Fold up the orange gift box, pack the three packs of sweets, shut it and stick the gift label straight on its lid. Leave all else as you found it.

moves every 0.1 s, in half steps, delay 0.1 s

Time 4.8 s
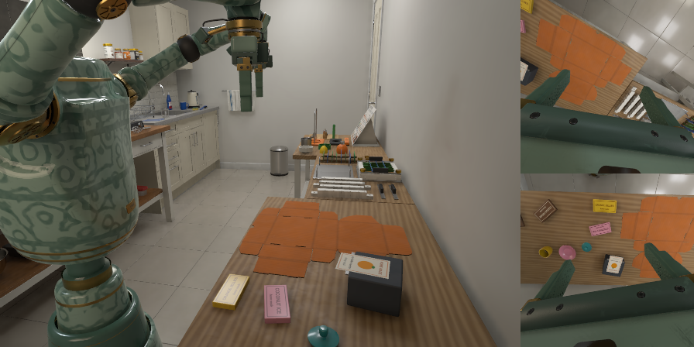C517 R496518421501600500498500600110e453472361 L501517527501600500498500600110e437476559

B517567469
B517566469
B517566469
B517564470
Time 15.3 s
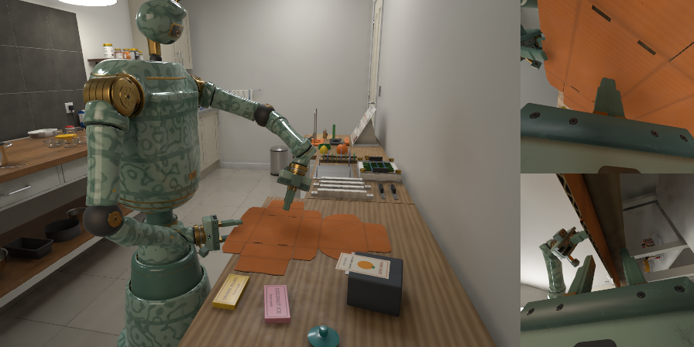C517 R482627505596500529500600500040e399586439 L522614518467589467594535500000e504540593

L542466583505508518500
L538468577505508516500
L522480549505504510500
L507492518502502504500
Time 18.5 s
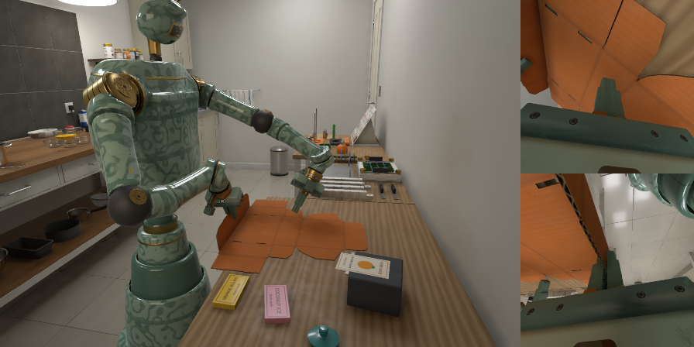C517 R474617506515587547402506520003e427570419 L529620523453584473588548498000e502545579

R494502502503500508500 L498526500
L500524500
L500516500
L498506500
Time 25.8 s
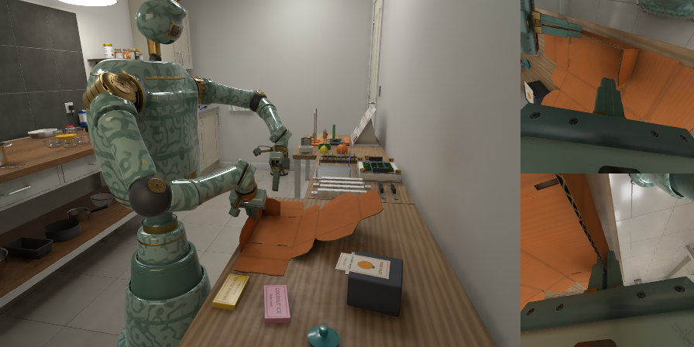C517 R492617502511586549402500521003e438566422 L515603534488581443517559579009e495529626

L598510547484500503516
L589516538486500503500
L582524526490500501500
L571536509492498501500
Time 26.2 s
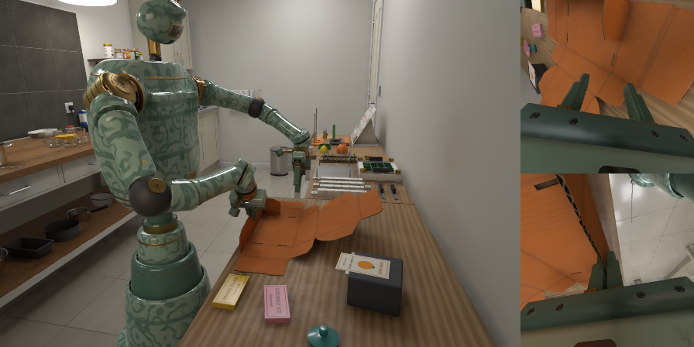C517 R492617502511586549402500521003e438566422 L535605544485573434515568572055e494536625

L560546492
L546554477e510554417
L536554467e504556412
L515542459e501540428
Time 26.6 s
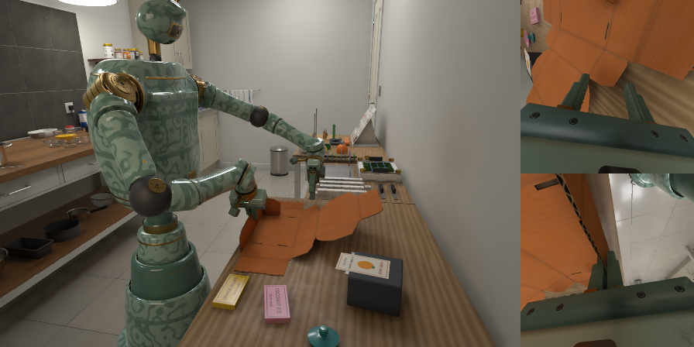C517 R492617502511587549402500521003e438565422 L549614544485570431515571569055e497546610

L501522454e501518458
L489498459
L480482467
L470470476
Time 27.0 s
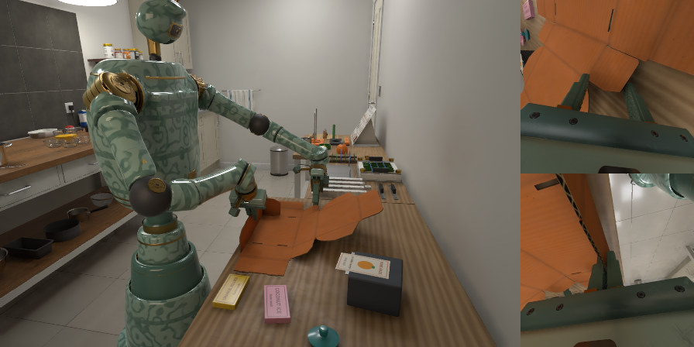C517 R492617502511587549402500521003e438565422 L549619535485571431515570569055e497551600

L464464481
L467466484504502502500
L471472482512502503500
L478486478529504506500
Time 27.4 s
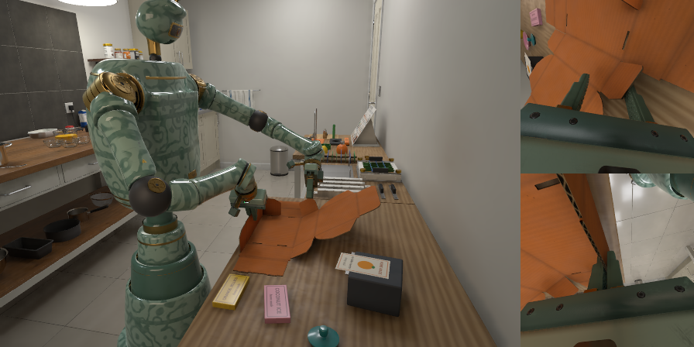C517 R492617502511587549402500521003e438565422 L543612531485572432515569571055e497548608

L486498475541508507500
L490506477548508504500
L491512485550506500500
L492516495550504496500
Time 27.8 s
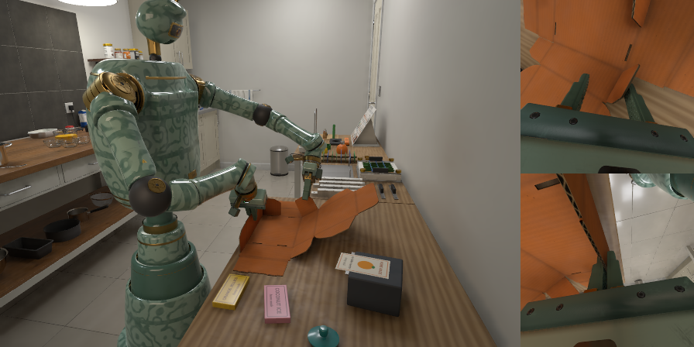C517 R492617502511587549402500521003e438565422 L539611526480587455516548586055e502540600

L492520501550504492500e519468426
L492522507549504490500
L494520506547504491500
L498510504530504494500
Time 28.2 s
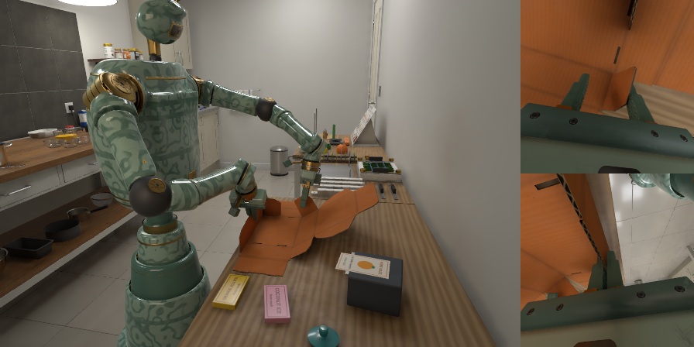C517 R492617502511587549402500521003e438566422 L537615526483598490520514597055e506534585

hold
L500500502502500500500
hold
L500500500
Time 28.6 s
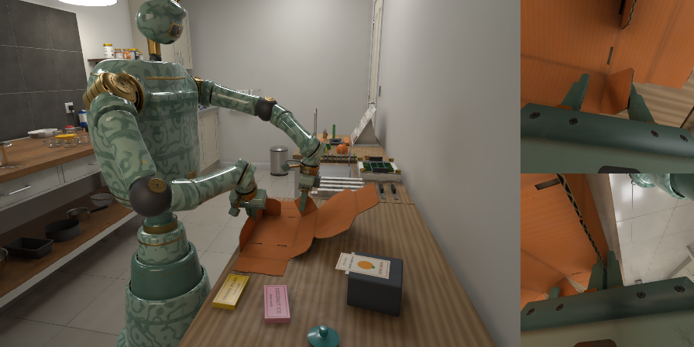C517 R492617502511587549402500521003e438566422 L537616527486599503521500598055e506533578

L500500500500500500460
L500500500500500500460
L500500500500500500460
hold
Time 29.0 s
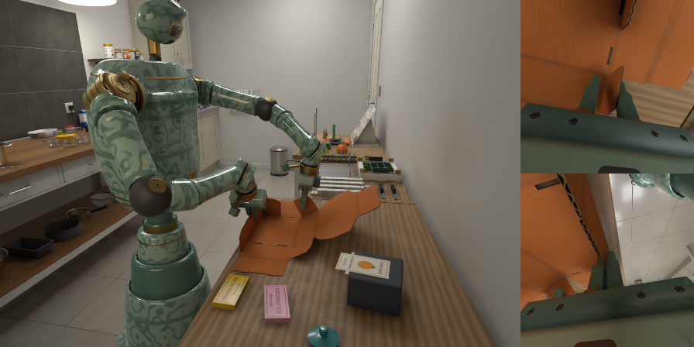C517 R492617502511587549402500521003e438566422 L537616527486599503521500598015e506533578

L500500500500500498500
L496500498497498486500
L490500499492498473500
L486502501489500465500
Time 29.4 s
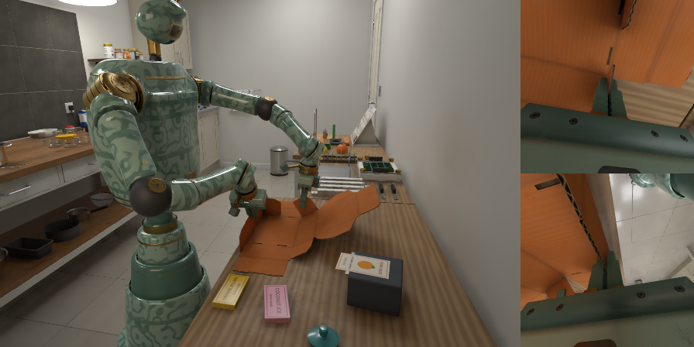C517 R492617502511587549402500521003e438566422 L537616527490599503521499598002e506532580

L484502501490500467500
L484502501492498469500
L484504501492500471500
L484504501492500471500
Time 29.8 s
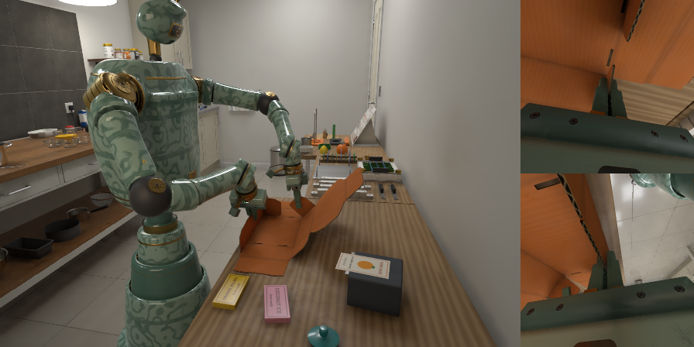C517 R493617502511587549402500521003e438566422 L534617527519598497521499598002e507528590

L484504501490500469500e497508514
L484506499490500469500
L484506499490500469500
L486508499492500467500
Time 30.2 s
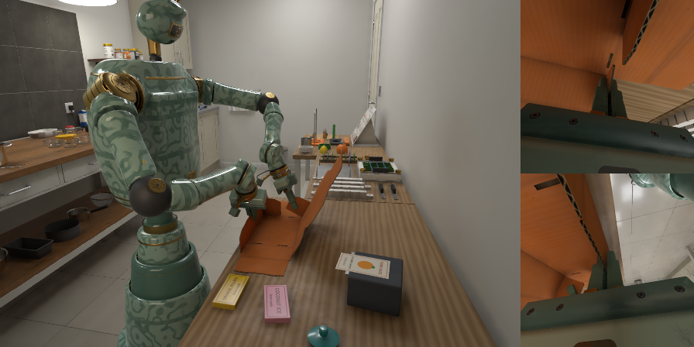C517 R492617502511587549402500521003e438565421 L532618528543590492520499598002e507530593

L486508499490502467500
L488510499490502471500
L490510499492500477500e488534501
L492512499493500482500e488530501
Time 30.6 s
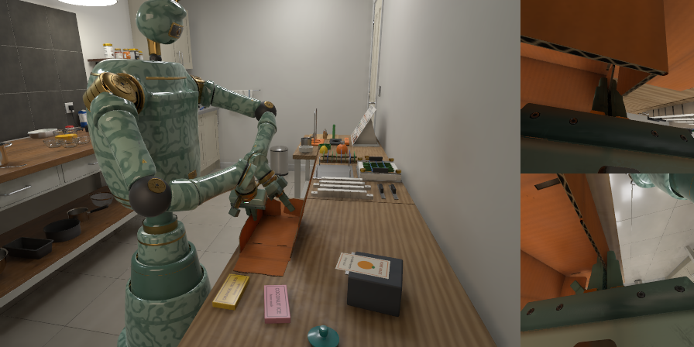C517 R492617502510587549402500521003e438565421 L529620528564575487521499598002e504539595

L494512498495502488500e486530505
L494512498
L496510498498502498500
hold
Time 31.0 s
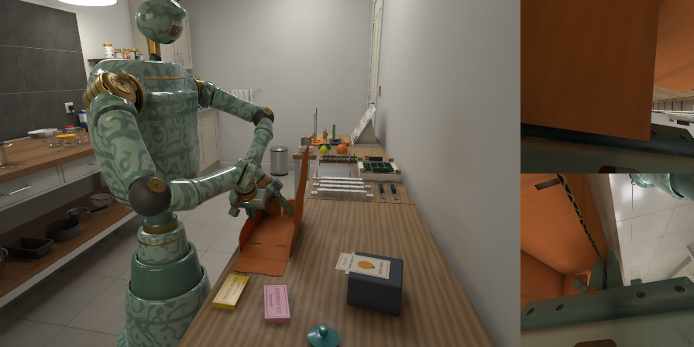C517 R492617502511587549402500521003e438565421 L529621528572568486520499598002e502544595

hold
R500504504500500500512
hold
L496510498
L498510502498498498500
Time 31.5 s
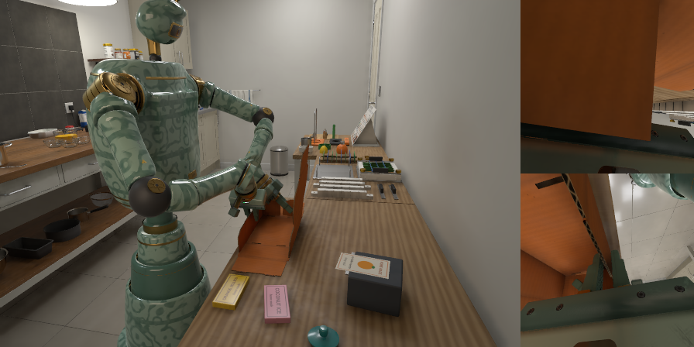C517 R492617502511587549402500522014e438566422 L528621528571568485521499598002e502544595

R500498500 L498512502
L498518502500498500500
R500494496 L500524502500498502500
R496470478500504504500
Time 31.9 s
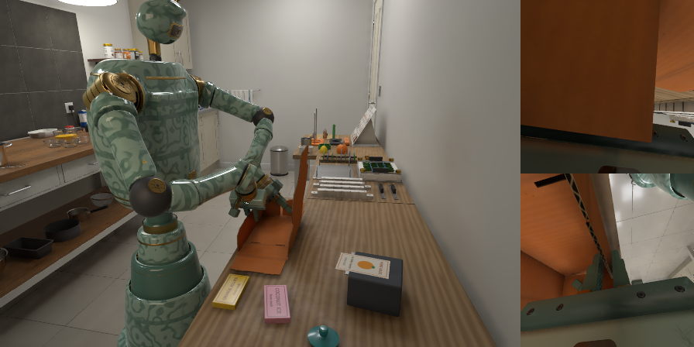C517 R492618502511587549402500521015e438566422 L528621528571568485521500598002e502544595

R493446458503510508500
R488446449505522514500
R484464449506532522500
R484480449508542527500
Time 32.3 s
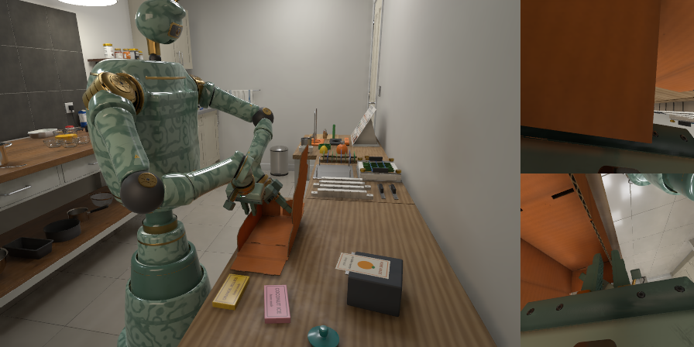C517 R490609495511586549405495530015e436560415 L528621528572568485521500598002e502544595

R484492451508548531500
R482498451510552533500
R482496451510552533500
R482496451510552533500
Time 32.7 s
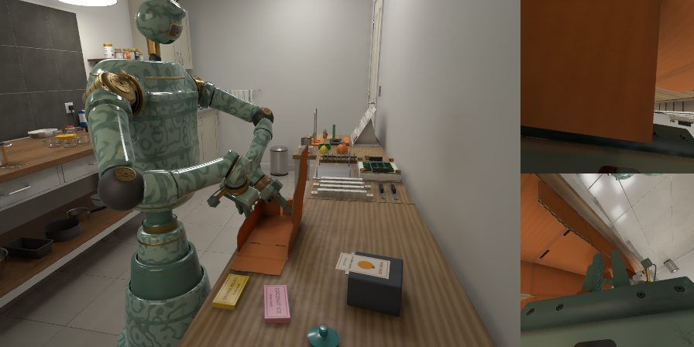C517 R486606484510585552424473559015e428555407 L528621528572568485521500598002e502544595

R485498453508552533500
R485498453508552533500
R482498451510552533500
R482496451510552533500
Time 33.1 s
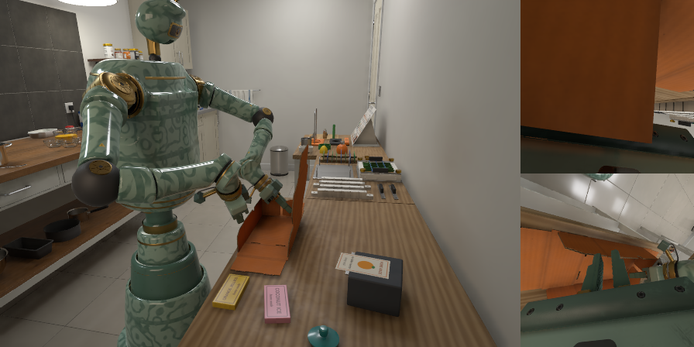C517 R482605474510584554461454580015e420550401 L528621528572568485521500598002e502544595

R485498453510550531500
R491508465508544527500
R499522480506534524500
R508542505505522516500
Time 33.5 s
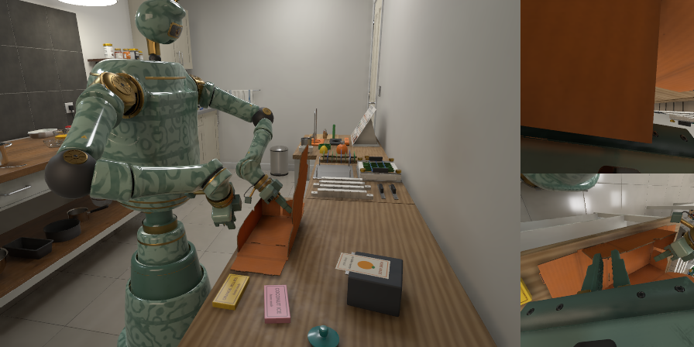C517 R478605465512582556504443582015e413544396 L528621528572568485521500598002e502544595

R518556523503510508500
R532550524
R545532515
R555516508
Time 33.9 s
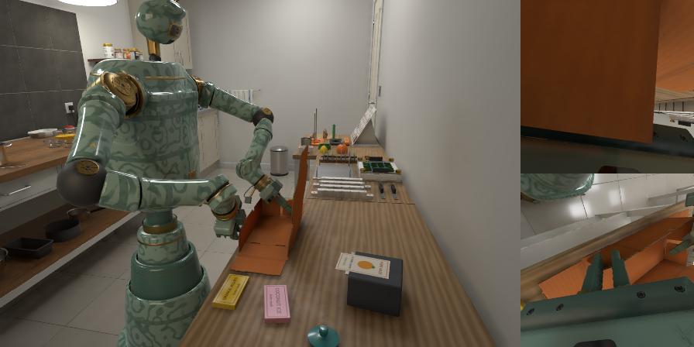C517 R482615467511582557517442580014e416551400 L528621528572568485521499598002e502544595

R561506510
R560502520
R551500534
R539500545
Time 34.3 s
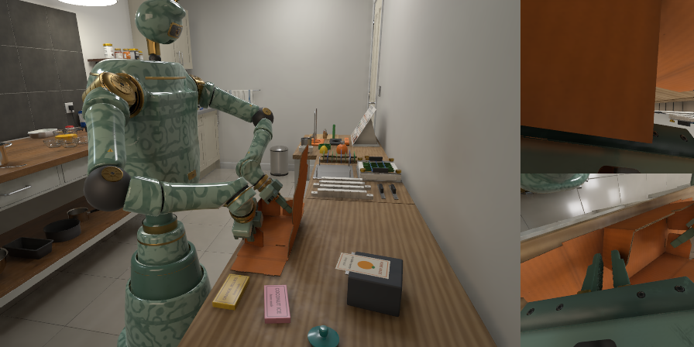C517 R493617470511582557517442580014e426555406 L528621528572568485521500598002e502544595

R530500554
R514500557 L500524502500500502500
R498500560
R482500555
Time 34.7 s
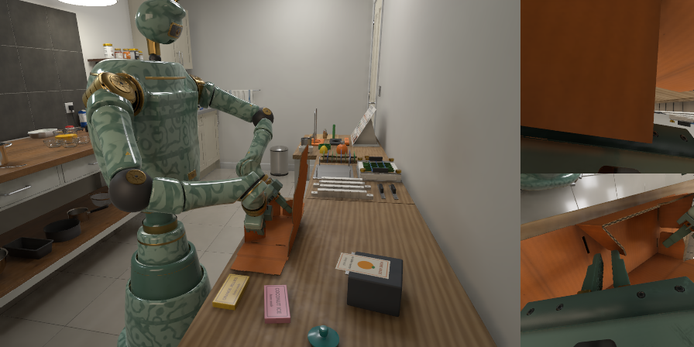C517 R499617481511582556517443580014e434559412 L528621528572568485521500598002e502544595

R471500546
R480500528
R494496504
R508476475
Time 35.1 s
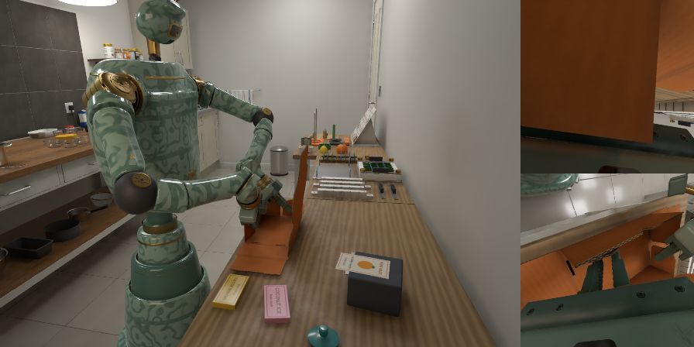C517 R495617491512582556517443580014e434561414 L528621528572568485521500598002e502544595

R518454449
R523446434502500500500
R525454430506500500500
R527472424510500497500
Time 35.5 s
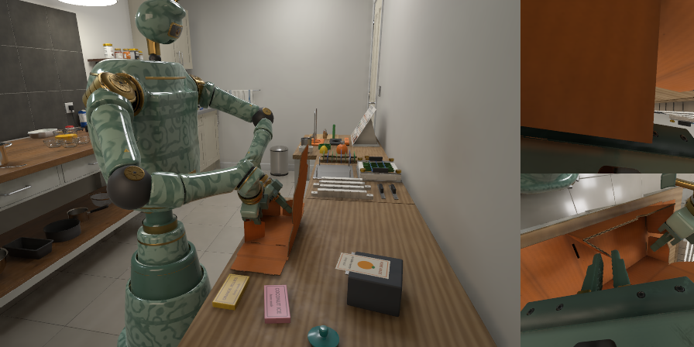C517 R498608482512582556517442580015e433555409 L528621528572568485521500598002e502544595

R528490416516500497500
R529504410522500496500
R531514407524500496500
R538518415522500494500
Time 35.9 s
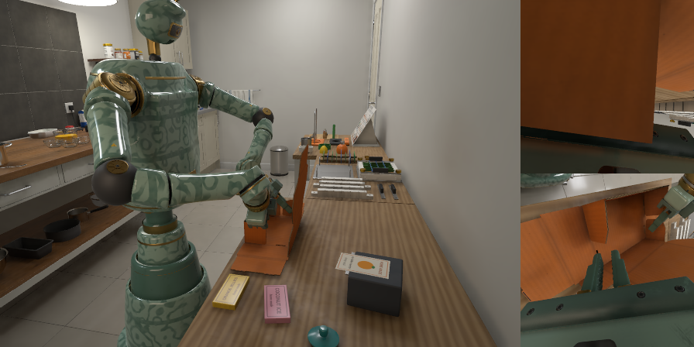C517 R503605464514574565515433573015e429552404 L528621528572568485521500598002e502544595

R547518428518500495500
R563518453510500497500
R574518477504500500500
R568522503
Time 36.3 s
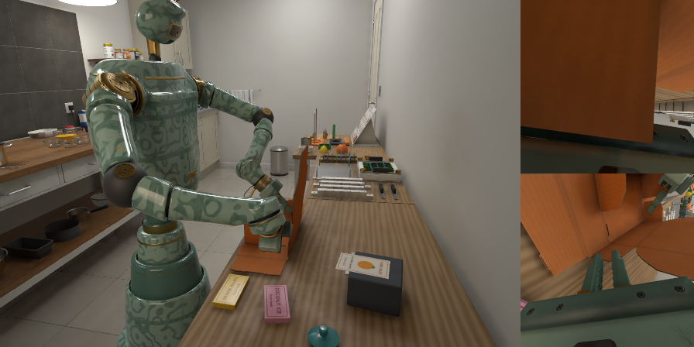C517 R513608448516564575513423563015e434554409 L528621528572568485521499598002e502544595

R554526524
R533534544
R516536553498502498500
R495528546497506492500
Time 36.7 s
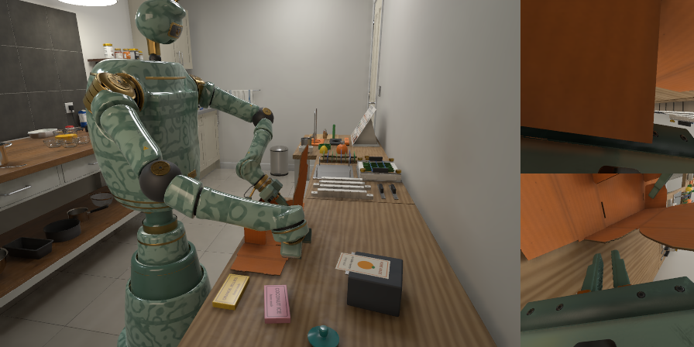C517 R524614452516564576513423562015e447556420 L528621528572568485521500598002e502544595

R477516536495510484500
R464506527492512477500
R460502523492514473500
R462502531490512477500
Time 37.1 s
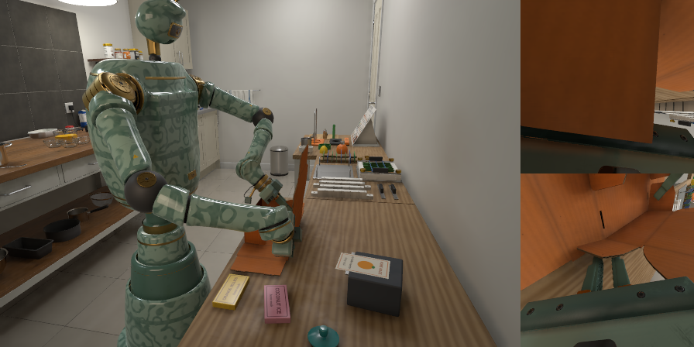C517 R520618460527564572508424565014e436561416 L528621528572568485521499598002e502544595

R467500541489510483500
R477500548489508485500
R488500553489508487500
R500500554487506489500
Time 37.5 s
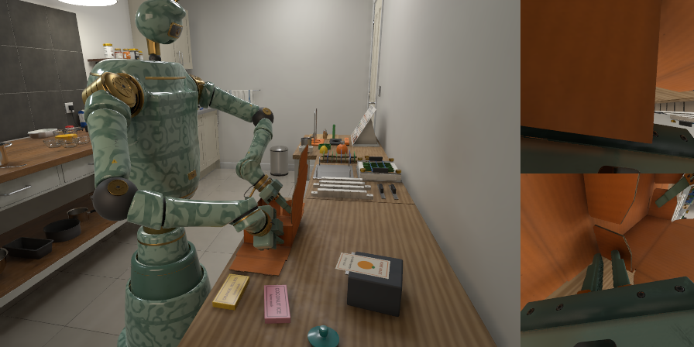C517 R513618468543564563502429570014e424563411 L528621528571568484522500598002e502544595

R512500555485504493500
R524500552482506497500
R533500544478506502500 L500524504
R545500533482506501500
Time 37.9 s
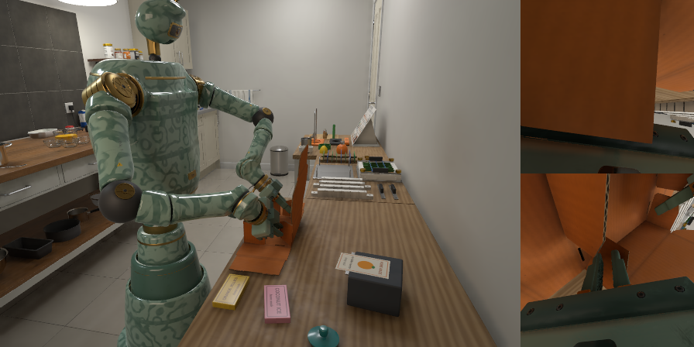C517 R515618480549568554502437578014e426566415 L528621528571568484522500598002e502544595

R548502523486504501500
R531502512
R510496499
R485482483502500500500
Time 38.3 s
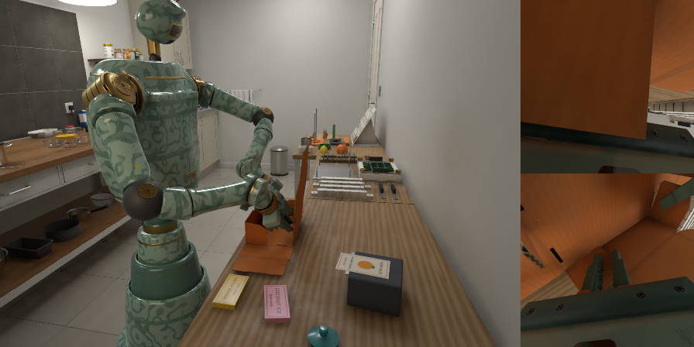C517 R522617485550574545505446584014e435568422 L528621528571568485521500598002e502544595

R464466471506498500500
R453458465508498499500
R451454463508498499500
R451454465508498499500
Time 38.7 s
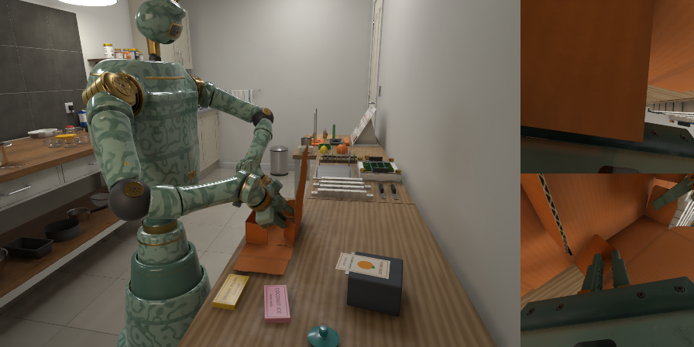C517 R516611480550572548504443582015e429564414 L528621528572568485521500598002e502544595

R454460469508496499500
R472474480506498500500
R491492493
hold
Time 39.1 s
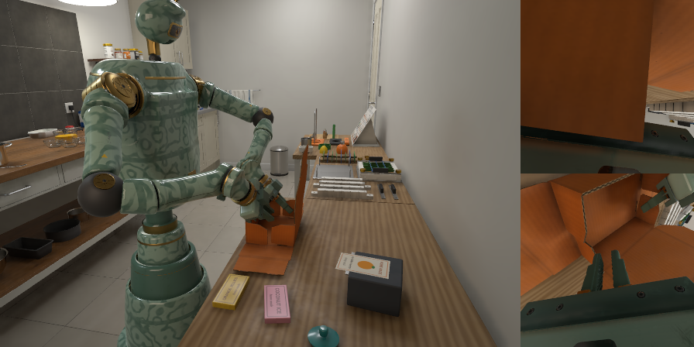C517 R507603474550569552502439579015e420558406 L528621528572568485521500598002e502544595

hold
hold
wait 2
R504502498
hold
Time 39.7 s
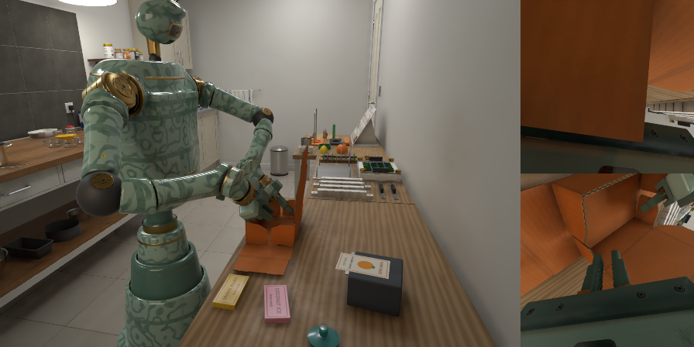C517 R507603474550569552503439579015e420558405 L528621528572568485521500598002e502545595

hold
hold
R470500472480506499525 L500524504494500504500
R440498442458512497500 L500522504490500505500e489516519
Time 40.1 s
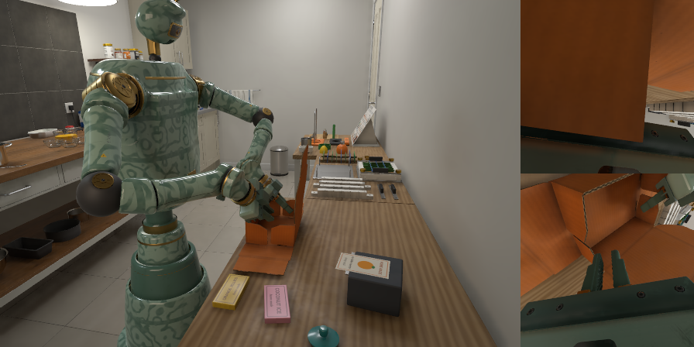C517 R506603473550570551503440580015e420558405 L528621528572568484521500598002e502545595

R429494431449516494500 L500522504488500505500e486520525
R431494431449518492500 L500520504488500505500e488518523
R431500431451518488500 L500520504488500505500
R429510435455518481500 L500520504488500505500
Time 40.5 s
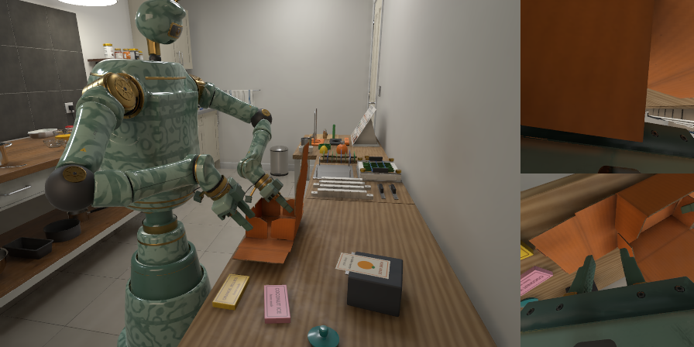C517 R491602459558579517511472595040e409552400 L528621528570568478521510597002e500546600

R428522443460518473500 L500518504488500505500
R432534451465514466500 L500518504488500505500
R447546462473510464500
R464556475480508467500
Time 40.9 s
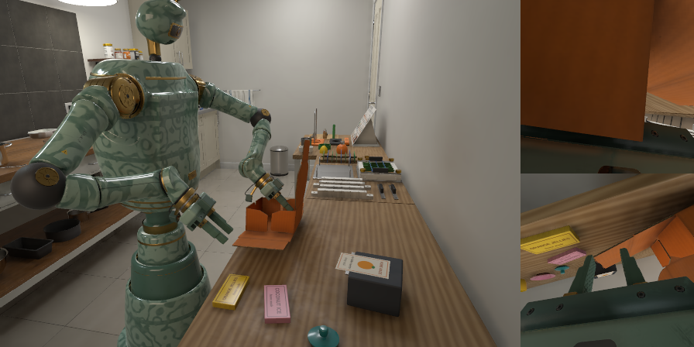C517 R476607448574566489519496598040e393551399 L528621529569567472521519596002e499546604

R485564485486504473500
R505566492492502477500e492540531
R529550492497500484500
R549530490497500492500
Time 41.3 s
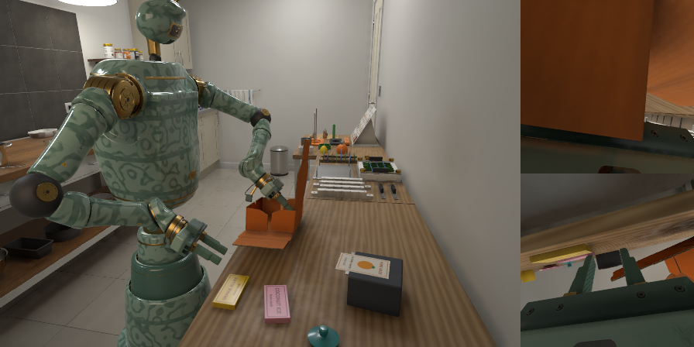C517 R474620445585549482521500598040e386558405 L528621529569567472521519596002e499546605

R563516487
R565506487
R550488492506498502500 L500518500506500502500
R530470502514498505500 L498520498510500499500
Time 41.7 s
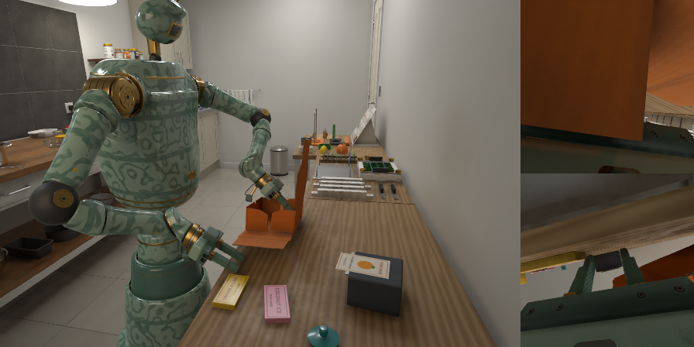C517 R487623442586547481521500598040e392563409 L528621529569567472521519596002e499546605

R517458519523498510500 L498520498512500499500
R509452535529498514500 L498520498512500499500
R505456548531496518500e522476478 L500522500514500499500
R504462552532494522500 L498522500516502499500
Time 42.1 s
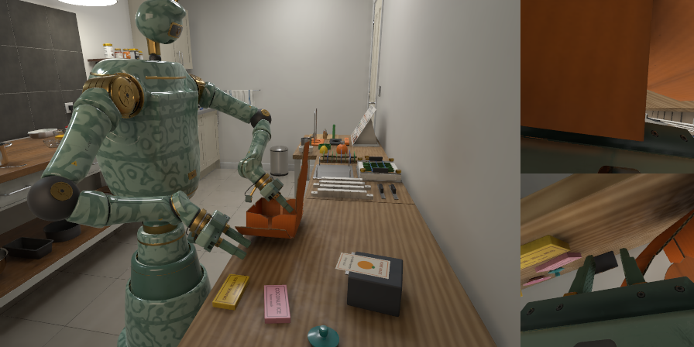C517 R490614447582556492520484597039e395559405 L528621528570568477521512597002e499546602

R504470550532492524500 L498524500518502497500
R505474548530490522500 L500524500516500497500
R515474545526490522500 L500524502512500499500
R529472540522492520500
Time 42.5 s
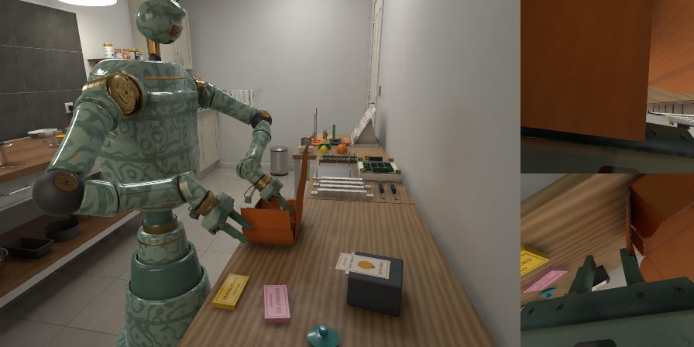C517 R490608458572569510519466592039e401555401 L528621528571568484521502598002e500547598

R547470537517492519500 L500524504
R559468534515490517500
R563470534517490515500
R558480532519494511500
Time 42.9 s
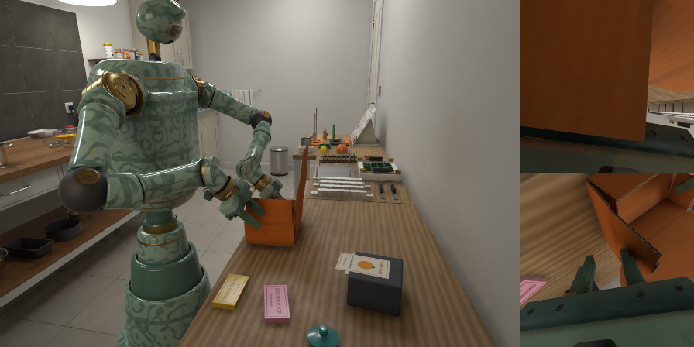C517 R501601465561575524518457589039e414554402 L528621528571568485521501598002e500548597

R552502530524496504500
R544522531526498498500
R530538528522500496500
R516544527512502497500
